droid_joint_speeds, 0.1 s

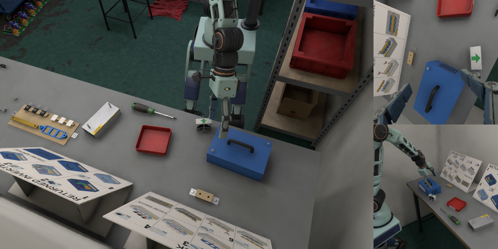R joints 41 12 53 125 -36 25 -71, 518 47 147, 46 -1 -89, -83 -35 -43, 113. Torso joints 280. Base. Camera 976 63 875, -52 -14 -84, -18 98 -5

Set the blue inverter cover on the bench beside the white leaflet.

[-0.80, 0.24, -0.16, -0.18, -1.19, 0.46, -0.17, 0.18, 0.000, 0.000, 0.000, 0.00]
